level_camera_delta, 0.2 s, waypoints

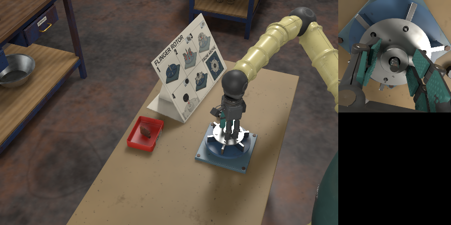R 202 1103 1022, 0 100 0, -19 0 98, 53. Base. Camera 2030, -1 70 71, 100 2 0

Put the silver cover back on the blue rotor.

R500500500500500500508 B500500500
